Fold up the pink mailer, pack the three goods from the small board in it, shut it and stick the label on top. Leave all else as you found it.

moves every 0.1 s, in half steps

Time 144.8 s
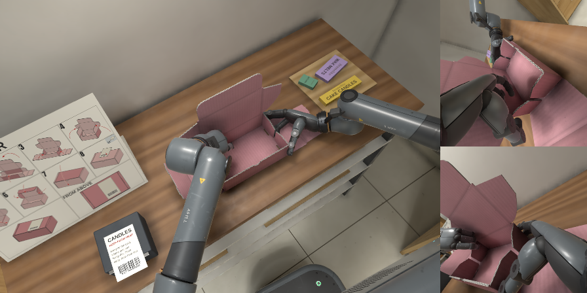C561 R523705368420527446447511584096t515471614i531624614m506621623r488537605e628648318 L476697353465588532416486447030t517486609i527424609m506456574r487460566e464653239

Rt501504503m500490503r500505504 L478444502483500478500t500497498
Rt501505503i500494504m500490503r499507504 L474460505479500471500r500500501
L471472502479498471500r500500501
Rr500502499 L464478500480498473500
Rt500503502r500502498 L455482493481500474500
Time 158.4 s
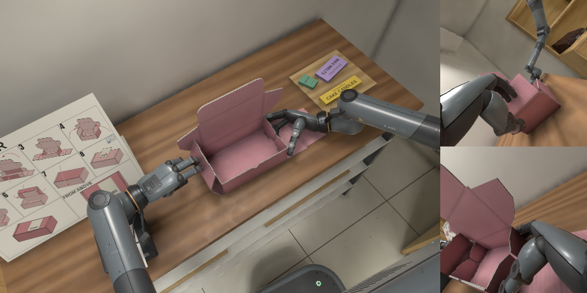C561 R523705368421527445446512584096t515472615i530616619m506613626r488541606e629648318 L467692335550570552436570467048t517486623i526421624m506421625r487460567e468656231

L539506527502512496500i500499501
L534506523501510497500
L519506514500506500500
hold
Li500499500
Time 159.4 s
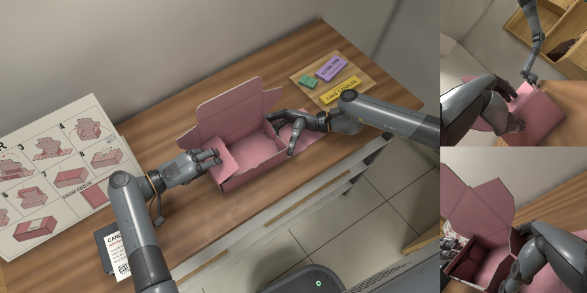C561 R523705368421527445446512583096t515472615i530616619m506613626r488541606e629648318 L480695342556569546433571476048t517486623i526421625m506421625r487460567e470657240

L523512509502500518500i500498500
L514510503502496522500
L514514503501494528500
L512516504498492530500t500498501i500501500
L512514504498490530500t500496501m500502500
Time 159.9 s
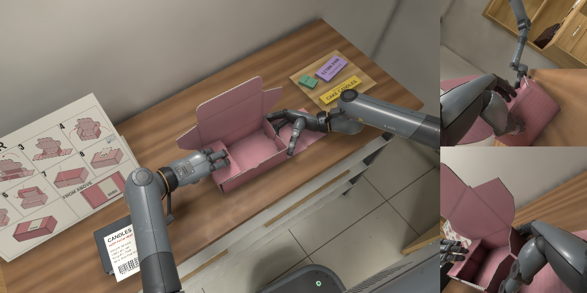C561 R523705368421527445446512583096t515472615i530616619m506613626r488541606e629648318 L482698342536580549419553473051t517488624i527419625m506421625r487460567e472658234

L510516505499490532500t501491500i500504500m500503500r500500498
L510516505497490533500m500503499r500500497
L509518506497488533500t501493499r500500497
L509516506498486530500r500500497
L508510505499492517500r500500497
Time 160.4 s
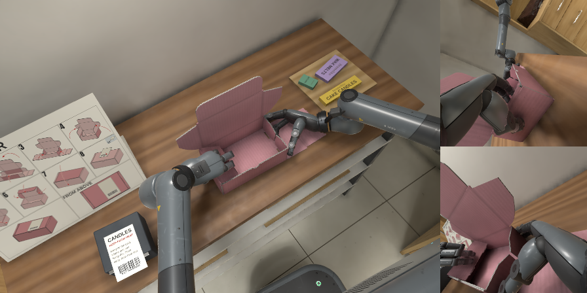C561 R523705368421527445446512583096t515472615i530617619m506613626r488541607e628648318 L483701343507587549411528464044t516484623i526422625m506424624r487460563e473659228

Lt501498500i500501500r500500497
Lt501498500i500499500m500499501r500499498
L501506502500500500500t501499500m500498501r500499500
L499504503502500499500t501497500i500501500m500499500r500500501
L493504504509506492500t501492500i500503500m500502500
L486504504516510485500t501491499i500505499m500504499r500500501
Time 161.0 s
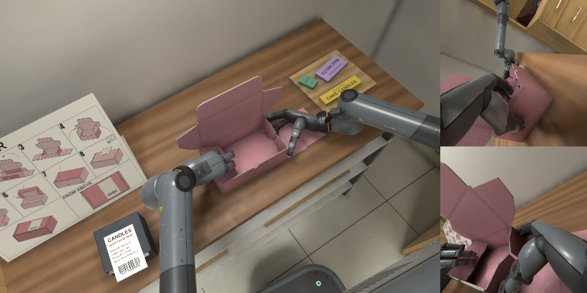C561 R524705368421527445446512583096t515472615i530617619m506613626r488541607e629648318 L483702343509585552411530466046t517484623i526421625m506423624r487459561e473659227

L488506503518510488500t501491499
L492512503518506495500i500506499m500503499
L496514500513502501500m500502500
L497514499506500506500t500495500
L497512499501496509500t500494500i500505500m500502500
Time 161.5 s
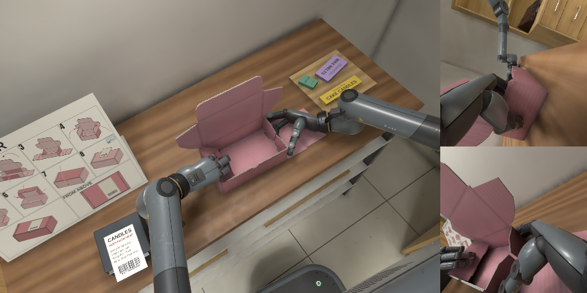C561 R524705368421527445447512584096t515472615i530617619m506613626r488542607e629648318 L481703343513577562410536474036t517479623i526425624m506428624r487459562e474659226

L496510500497494509500t501494500i500505500m500502500
L494510499493492512500t501493499i500506500m500504500
L494508499492490513500t501492499i500506500m500504500
L494508499492490513500t501491498i500507499m500505499r500500499
L494506499494490513500t501492498i500507499m500505499
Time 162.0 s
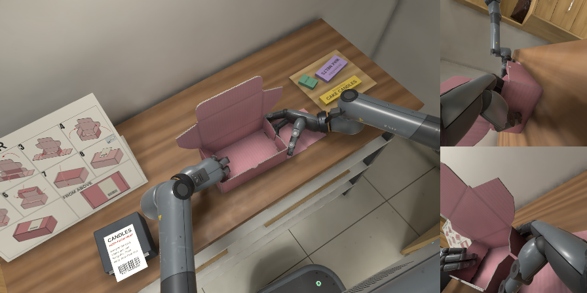C561 R524705368421527445447512584096t515472615i530617619m506613626r488542607e629648318 L480705343500582558409525466024t517471622i526429624m506433623r487459562e475659224

L496504500495494508500t501491498i499509498m500505499
Lt501492498i499510498m500506498
L496504500t501490498r500500499
Lt501489497i499510498m500506498
Lt501493499i500505500m500504501
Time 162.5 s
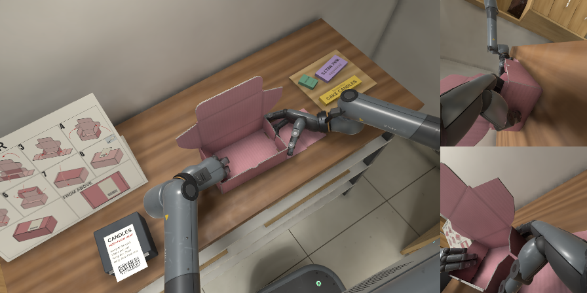C561 R524705368421527445447512584096t515472615i530617619m506613626r488542607e629648318 L480705342496583556409521463019t516469622i525432624m506435623r487459560e475660223

Lt502488500i499507500m500511495
Lt502490501i499512496
Li499513496
Lt502489498
Lt502488497i499510497
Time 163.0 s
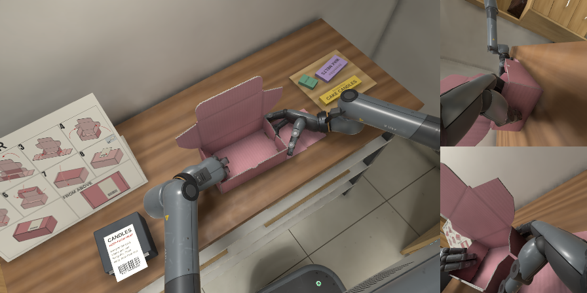C561 R524705368421527445446512584096t515472615i530616619m506613626r488542607e629648318 L480705342496583556409521463017t516469625i525434624m506437622r487459560e475659223

hold
L496504500500500500500
hold
hold
L496514500
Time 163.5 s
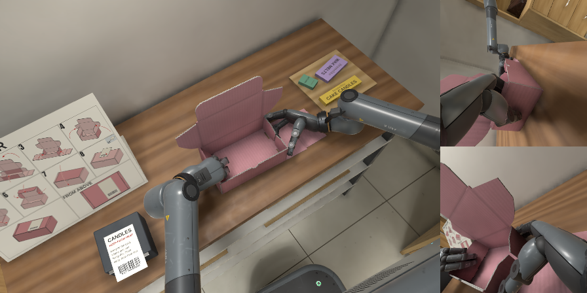C561 R524705368421527445446512584096t515472615i530616619m506613626r488542607e629648318 L480705342495583556409520463017t516469625i525434624m506437622r487459560e475660223

L493522500
L493528500
L492534498
Rr500495498 L492534498
Rr501493497
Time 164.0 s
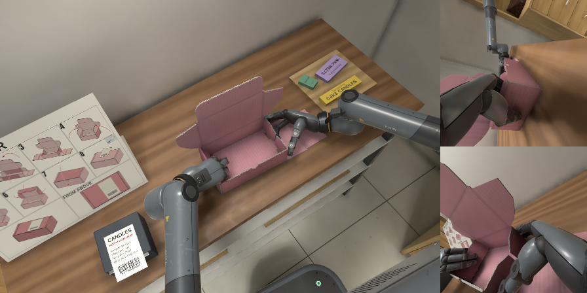C561 R524705368421527445446512584096t515473616i530615619m506612626r488539606e628648318 L479706342495582557409520463016t516469625i525435623m506438622r487458559e475659223

Rt501504502
Rt501504502m500491502r500496498
Rm500490502r500501500
Ri501507496m500510497r500505502
Ri501507497m500514496r499507502
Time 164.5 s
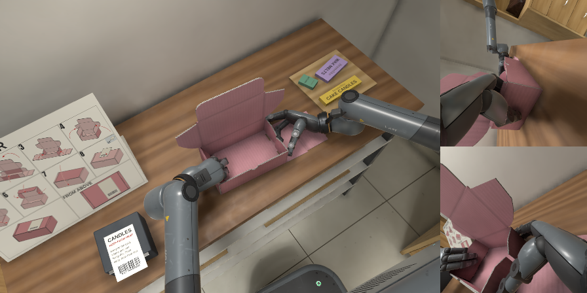C561 R524705368421527445446511584096t516475617i530615620m506613626r488536604e628648318 L479706342495582557409520463015t516469625i525436623m506438621r487458559e475659223

Rm500514495r499507503
Ri501505497m500504499r499507504
Ri500502499m500497501r499508506
Ri500499501m500494502r499508507
hold
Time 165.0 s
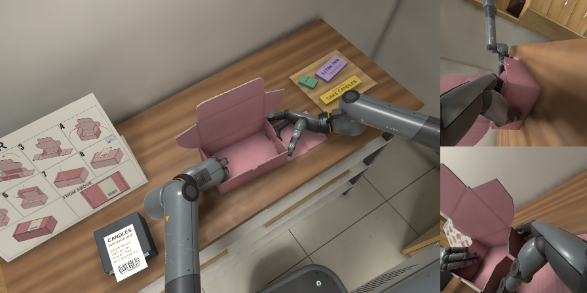C561 R524705367421527445446512584096t515477617i530619617m506617624r488541607e629648318 L479706342495582557409520463015t516469625i525436623m506438621r487458559e475659223

hold
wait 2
L494534499t501492498i500497501m500496503r500502507
Lt502488497i500499501m500498502r500502505
Lt502486496i500501500m500500501r500501501
Lr500500498
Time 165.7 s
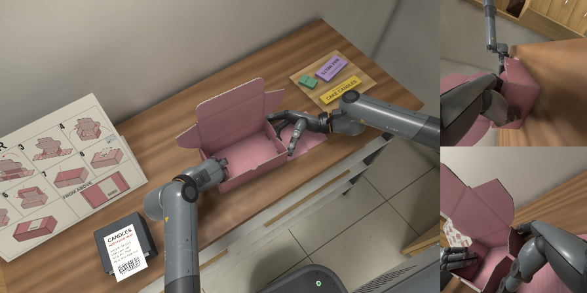C561 R524705367421527445446512584096t515477617i530618618m506616625r488541608e629648318 L479706342495581558409520463016t516467624i525434624m506435624r487458561e475659223

Lt502488497m500502500r500499498
Lt502489497i500502500m500501500
Lr500500499
L497534499
Lt502490497
Li500501500r500502499
Lt502491498m500500499
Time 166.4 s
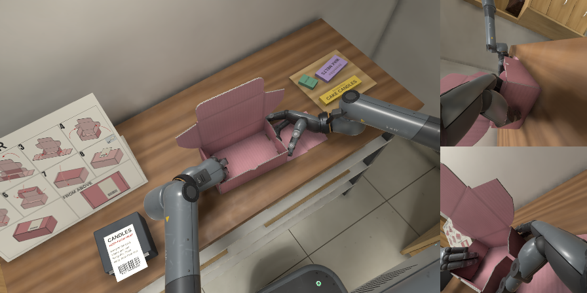C561 R524705367421527445446512584096t515477617i530618618m506616625r488541608e629648318 L479706342494582557409519463016t516467624i525434625m506436624r486455559e475659223

Lt502489497i500502499
Lt502488497i500503499m500502500
Lt501490497m500502500
Lt500497499i500501500m500501500r500501500
Lt500501500i500499500m500499499r500500501
Lt500501500i500498500m500498500
Rr500497497 Lt500502500i500497500m500497500
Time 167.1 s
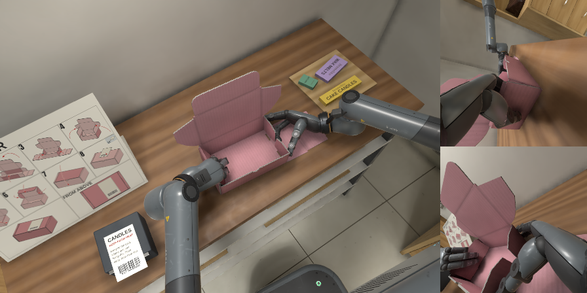C561 R524705367421527445447512584096t516476617i530619617m506616625r488541608e629648318 L479706342494582558409520463020t516470624i525432624m506434623r486455558e475659223

Rt501500500r500496495 Lt500502500i500497500m500497500
Rt501499500i500498501r500495494 Lt501507499i500495500m500494500
Ri500497501r500496496 Lt501509499i500495500m500494500r500502503
Rt500501501i499496502r500499499 Lt501506500i500496500m500495501r501504506
Rt500501501i499495503r500502504 Lt500502500m500499501r500503507
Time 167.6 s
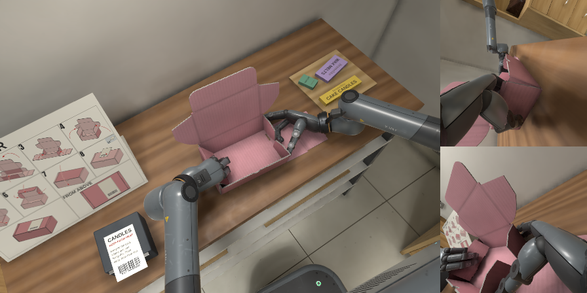C561 R524705368421527446446512584096t516477618i530618618m506616625r488536602e628648318 L479706342495581558409520464036t516478623i526425625m506427624r486456558e475660223

Lm500501501r501504512
Lt500499500m500503500r501504510
Ri500499500r500504502 Li500502500r500503511
Rt500501500i500501500r500506503 Lm500502500r500501509
Rr499507503 Li500502500r500500509
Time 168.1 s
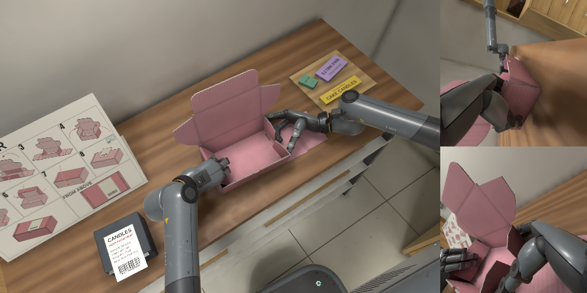C561 R524705368420527446447512584096t516478618i530619617m506616625r488538605e628648318 L479706342495581559409521464034t516477624i526425625m506428624r487461565e475660223

Rr499507503 Lr500499509
Ri500498501 Li500502500
Rt500499500i499495503 Lm500502500r500498507
L498534504
L498526504i500502500
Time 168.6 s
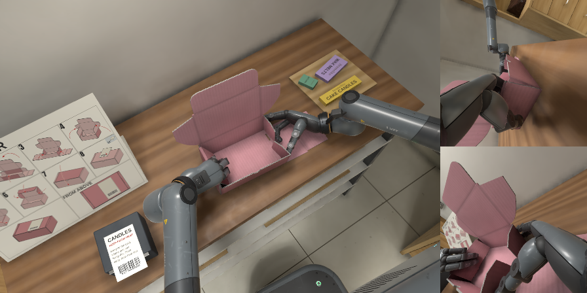C561 R524705367420527446447512584096t516479618i531619617m506616625r488541606e629648318 L479706342495581559409521464034t516477624i526425625m506428625r487461567e475660222

Ri500498501r500497500 L500516504i500503500m500503499
Rt501502501r500495500 L502506506
Ri500498501r500495500 L503498508
Rt501503501 L504498507i500503499r500498503
Rt500503501i500501499r500501500
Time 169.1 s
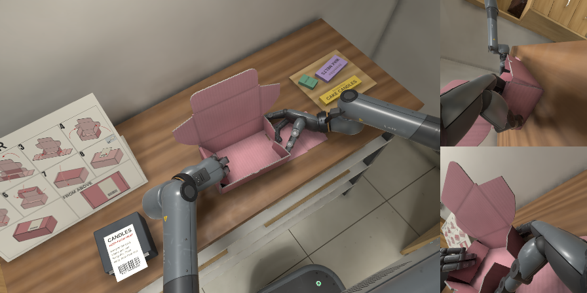C561 R523705368420527446447512584096t517479619i530616619m506616625r488536606e629648318 L479705342496582557409521463032t516477624i526427625m506430624r487460571e475659223

Ri500503498r500504500 L501502502
Li500501500r500499501
Lr500499500
Lr500499499
Li500501500m500500499
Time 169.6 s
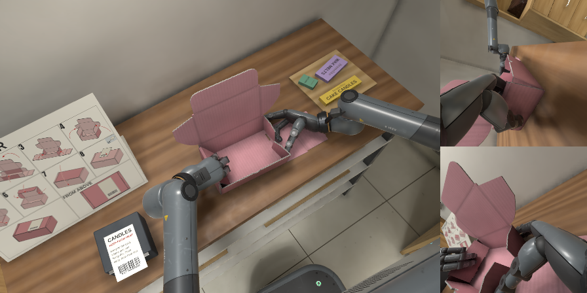C561 R524705368420527446447512584096t516481619i530618618m506616625r488537605e629648318 L479705342496582556409521463032t516477624i526427625m506431624r487459570e475659223

Li500500499m500499500r500500499
Li500499500r500500499
Lr500501498
Lr500501498
Lr500501498
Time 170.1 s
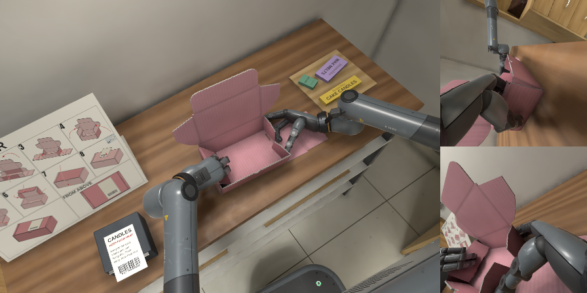C561 R524705368420527446447512584096t516481619i530618618m506616625r488538605e629648318 L480705342496583556409521463033t516477624i526426625m506430624r487459568e475659223

Lt500499500i500500501
L499504503500504500500t500495500i500499500m500504500
L499504506500510500500
L499504506500510500500t500495500m500499500
L498506504t500496500
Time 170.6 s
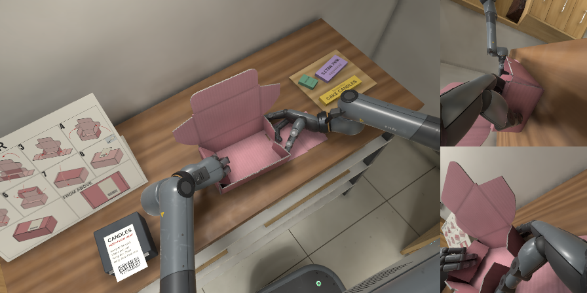C561 R524705368420527446447512584096t516481619i530618618m506616625r488538605e629648318 L480705343499582557407521468029t517473624i526425625m506431624r487460566e473659225

Lt501494499i500504500m500504499
Lt502483494i499510498m500511497r500500498
Lt503473490i499516497m500515495r500500497
Lt503472489m500513495
Lt503472489i499513497m500514495r500500497
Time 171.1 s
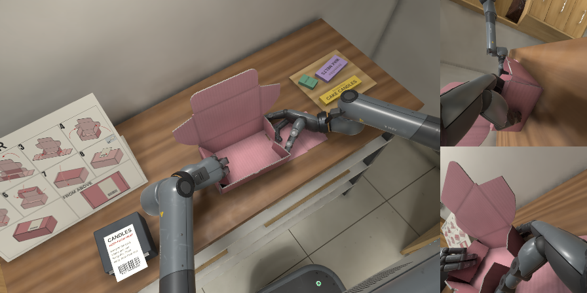C561 R524705368420527446447512584096t516481619i530618618m506616625r488538605e629648318 L479705343499582557407520468021t516469623i526429624m506434624r487459563e473659225

Lt500492501i499506501m500507501
Lt501486499i499512497m500511496
L499504503t502484498
hold
Li499510498m500510496
Li499510498
hold
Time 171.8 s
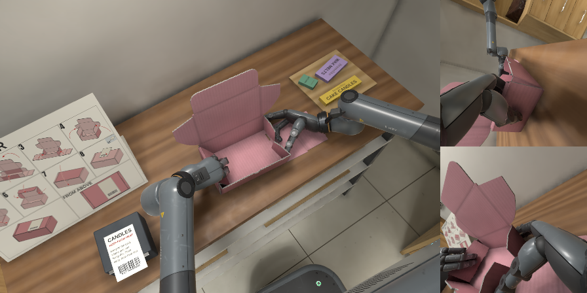C561 R524705368420527446447512584096t516481619i530618618m506616625r488538605e629648318 L480705342498582557407520468022t516471625i526430625m506435625r487459561e473659225

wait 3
L497512502
L495518503
L494522502
L494524502
L494524502
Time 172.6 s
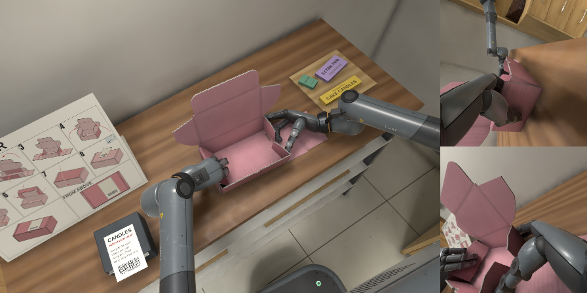C561 R524705368420527446447512584096t516481619i530618618m506616625r488539605e629648318 L479705342499582558407521468021t516470625i526430625m506435625r487459561e473659225

L494524502
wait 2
Rt500496498i501506496m500513494r500501501
Rt500495497i501505497r500502502
Ri501505497m500513494r500502503
Ri501505497m500512493r500503503
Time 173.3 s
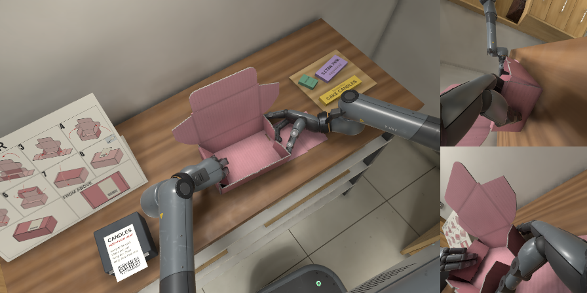C561 R524705368420527446447512584096t516477617i531622615m506629619r488539606e629648318 L479705342499582558408521468021t515470625i526430625m506435625r487459561e473659225

Ri501505497m500510493
Rt500501501i501506496m500509494r500502501
Rt500502501i501506495r500502500
Rt500503502i501507495r500501499
Rt500504502r500501498
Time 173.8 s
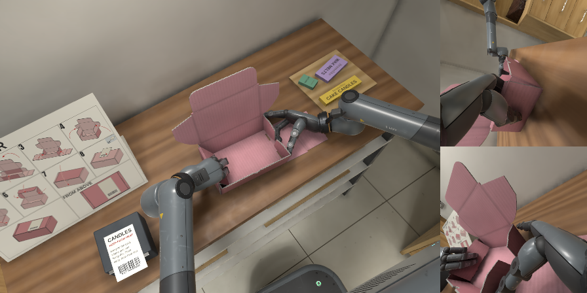C561 R524705368421527446447511584096t516477617i532630610m506642611r488540606e629648318 L479705342499582558408521468021t515470625i526430625m506435625r487459561e473659225

Rt501505503i501506495r500500499
Ri501505496r500499500
Rr500499502
Rt500500499r500499502
Lt502485497i499509498m500510497
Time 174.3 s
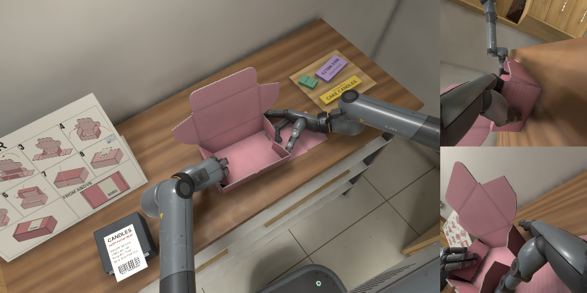C561 R524705368421527446446511584096t516481619i532635605m506642611r488539606e629648318 L479705342499582558408521468021t515470625i526430625m506435625r487459561e473659225

R498506497 L495522503t501493499i500504499m500504499
R500500496497498499500t499496498r500501499 L495520503t500501500i500499500m500499500
R503498493496496500500t499494498r500501498
R505496490497496502500t499492497r500502498e508492502 L497518502t500501500i500499500m500499500
R506498487t500497499r500501500e512494500 Lt500501500i500499500m500499500
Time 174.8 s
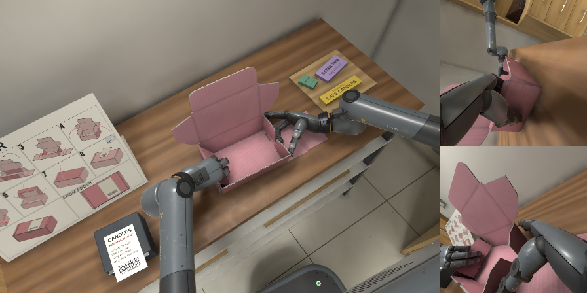C561 R525704366422526443445513582096t515475617i532635605m506642611r488540605e630647318 L479706343499582557407521469026t515473625i526428625m506432625r487459560e473659225

R505502485500498500500r500500501e513498494 Lt500503500i500497500m500497500
R505504482t500499499i500503497r500499501 Lt501508499i500495500m500495500r500500503
R502504482t500499499i500504496 Lt502506498i500495500m500495499r500499505
R495504484500504500500i500504495 Lt501502498m500497499r500499506
R486502490503510501500i500504496 Lt501499499m500500499r500500506
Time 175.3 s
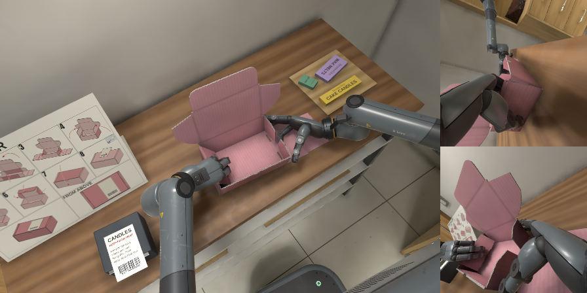C561 R526704361421526444445512583096t515473615i533640600m506642611r488539606e634647316 L479706343499582558407521469039t517479624i526421625m506426624r487458561e473659225

R482500495503510501500i500504495 Lt500498500m500501501r500503509
R484500501503506501500 Lm500501500
R485502507 Li500501499m500501500r500501509
R488506508499500498500t501502502
R490510507t501505504 Li500502500m500502500r500499507
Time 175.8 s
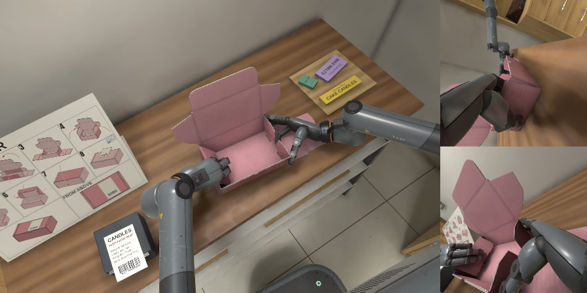C561 R524704361418527449450511586096t514470613i533643597m506642611r488539606e634647315 L479706342499581558407521469037t517477624i526421624m506426625r487461566e473659224

R492512505497500499500t502509506 Li500502500r500498507
R492512505t501507504i500502498r500500501
Li500502500
Rt500507503
Lr500498505
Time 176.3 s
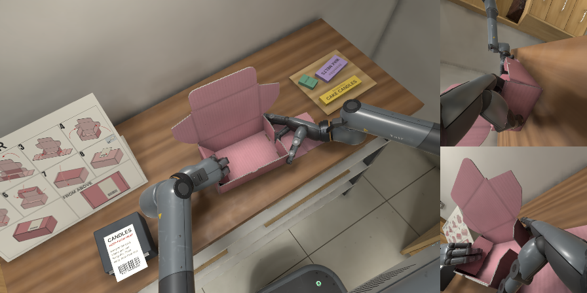C561 R523705362419527448449512585096t516474616i534644595m506642611r488538605e633648315 L479705342499581558408521468036t517477624i526422624m506427625r487461567e473659225

Rt499499499i500497503m500497502r500502501 Li500502500r500497505
Rt499500500i499492509m500491506r500503501
Rt500503501m500491506r500504501
Rt500507503i499495506r499506503 Li500502500r500498505
Rt501510505i499494506m500496502r499508504 Lm500502499
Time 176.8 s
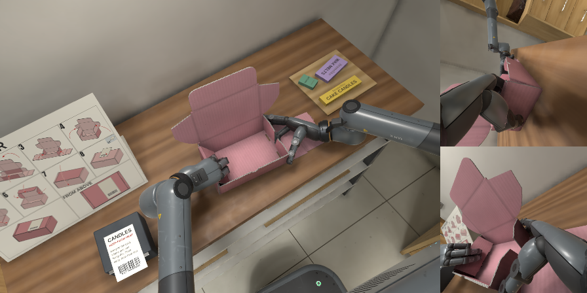C561 R523705362419527449450512586096t515472614i533639601m506634616r488538604e633648315 L479705342499581558408522468036t517477624i526422625m506427625r487460567e473659225

Rt501511506i499493507m500494503r499508505 Li500503500
Rt501510505i499491508m500493503r499508506
hold
hold
hold
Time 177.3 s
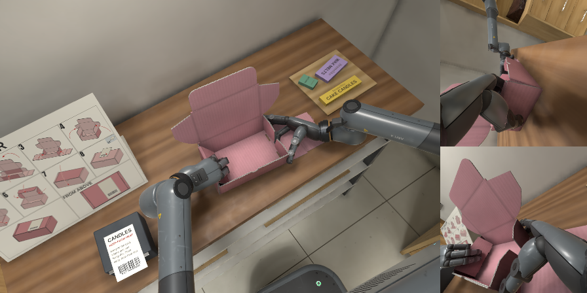C561 R523705362418527449450512586096t514473614i533636604m506630618r488540607e633648315 L479706342499581558408522468035t517477624i526423625m506428624r487460567e473659225

Rt500498499i500498502r500499499
Rt500501502i499495505m500487506r500498498 Lm500501500
Rr500498498
Rt501504503m500490505 Lr500499505
Rr500502501
Rm500491504r500503503
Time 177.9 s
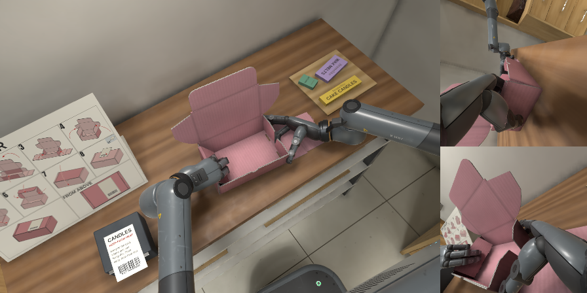C561 R523705363418527449450511586096t514473615i533637603m506628619r488538605e633648315 L479706342499581558408522468035t517477624i526423625m506428625r487460566e473659225

Rt500502501r500505504
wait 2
R496508493497500499500r500502501 L500522504496504500500i500501500
R497506488497502499500r500503501 L498526504
R497506485t501505503r500504501 Lr500499505
R496506486497496499500r500505502 L498526504
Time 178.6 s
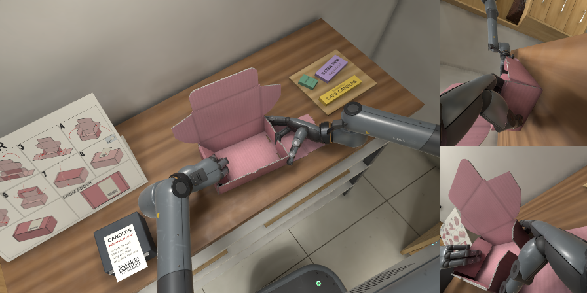C561 R524705361417527451453512587096t514471614i533637604m506627619r488539605e634648314 L478706343500581558407522470035t517477624i526423625m506428625r487460566e473658225

R496506486r500505503
R495506484 Lm500500499
R495506484498494501500
R496508486
R494508487r500498499 Lm500500501r500499506
